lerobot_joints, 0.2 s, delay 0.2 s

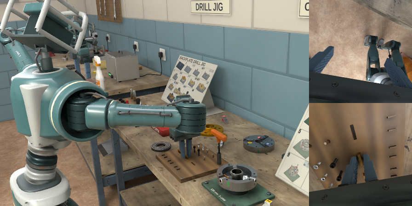R joints 85 45 -98 103 -96 80 -20, 450 -187 33, 0 0 -100, -98 18 0, 15. L joints 16 123 14 127 -46 93 -143, 269 318 312, 0 0 -100, 0 -100 0, 110. Torso joints 394. Base. Camera -267 -1118 628, 51 80 -31, 83 -55 -7
{"right_j1.pos": 85.2, "right_j2.pos": 44.5, "right_j3.pos": -98.0, "right_j4.pos": 103.4, "right_j5.pos": -95.9, "right_j6.pos": 79.6, "right_j7.pos": -19.9, "right_grip.pos": 13, "left_j1.pos": 15.7, "left_j2.pos": 122.6, "left_j3.pos": 13.8, "left_j4.pos": 126.5, "left_j5.pos": -46.4, "left_j6.pos": 93.2, "left_j7.pos": -142.6, "left_grip.pos": 100, "t1.pos": 393.7, "forward.pos": 0.0, "left.pos": 0.0, "turn_left.pos": 0.0}

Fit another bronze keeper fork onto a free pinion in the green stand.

{"right_j1.pos": 85.2, "right_j2.pos": 44.5, "right_j3.pos": -98.0, "right_j4.pos": 103.4, "right_j5.pos": -95.9, "right_j6.pos": 79.6, "right_j7.pos": -19.9, "right_grip.pos": 0, "left_j1.pos": 15.7, "left_j2.pos": 122.6, "left_j3.pos": 13.8, "left_j4.pos": 126.5, "left_j5.pos": -46.4, "left_j6.pos": 93.2, "left_j7.pos": -142.6, "left_grip.pos": 100, "t1.pos": 393.6, "forward.pos": -0.2, "left.pos": -0.2, "turn_left.pos": 0.0}
